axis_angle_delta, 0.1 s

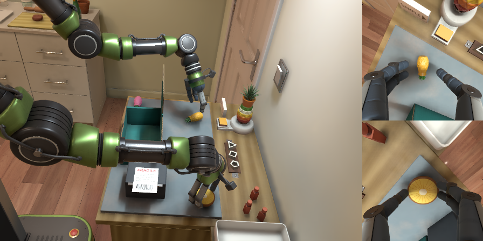R 684 -101 900, -1 -1 -100, -71 -71 1, 57, tips 0 -37 145, 12 36 146, -12 37 147. L 690 301 947, 19 8 -98, 36 -93 0, 56, tips 0 37 145, 12 -36 146, -12 -36 146. Base. Camera 526 -633 1624, 9 77 -63, 100 -4 8

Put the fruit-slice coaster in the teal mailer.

right position: -0.5 -0.2 1.2; rotation: 0.06 -0.39 0.92 1.1; gripper: 4.2; thumb: 0.0 1.6 -0.3; index: 0.0 -1.2 -0.2; middle: 0.0 -1.4 -0.2
left position: 0.0 0.0 0.0; gripper: 5.6; thumb: 0.0 0.0 0.0; index: 0.0 0.0 0.0; middle: 0.0 0.0 0.0
base: 0.0 0.0 0.0
